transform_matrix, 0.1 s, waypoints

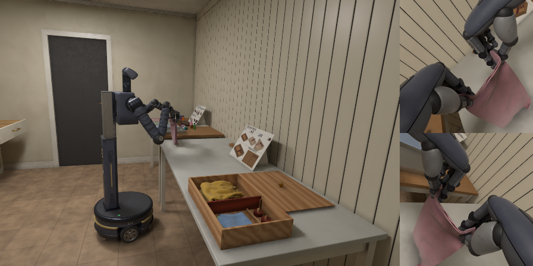R 468 -76 246, 24 16 -96, 79 54 29, 0, tips 13 39 123, 21 49 125, 4 49 126, -12 47 122, -28 49 109. L 463 16 245, 25 -14 -96, -85 43 -29, 0, tips 12 -43 125, 21 -53 126, 3 -53 128, -13 -47 121, -28 -49 109. Base. Camera -378 -2128 605, 47 86 -21, 88 -47 4
right matrix: -0.561 0.792 0.241 0.468 0.828 0.538 0.161 -0.076 -0.002 0.289 -0.957 0.246; gripper: 0.000; thumb: 0.013 0.039 0.123; index: 0.021 0.049 0.125; middle: 0.004 0.049 0.126; ring: -0.012 0.047 0.122; little: -0.028 0.049 0.109
left matrix: -0.455 -0.854 0.253 0.463 -0.890 0.433 -0.139 0.016 0.009 -0.288 -0.957 0.245; gripper: 0.000; thumb: 0.012 -0.043 0.125; index: 0.021 -0.053 0.126; middle: 0.003 -0.053 0.128; ring: -0.013 -0.047 0.121; little: -0.028 -0.049 0.109
base: 0.000 0.000 0.000

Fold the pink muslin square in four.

right matrix: -0.627 0.761 0.169 0.489 0.779 0.611 0.138 -0.070 0.002 0.218 -0.976 0.296; thumb: 0.020 0.070 0.106; index: 0.018 0.027 0.114; middle: 0.005 0.038 0.120; ring: -0.012 0.048 0.122; little: -0.027 0.049 0.109
left matrix: -0.389 -0.898 0.204 0.477 -0.921 0.379 -0.086 0.020 0.000 -0.221 -0.975 0.295; thumb: 0.017 -0.065 0.117; index: 0.020 -0.037 0.120; middle: 0.004 -0.042 0.122; ring: -0.013 -0.048 0.122
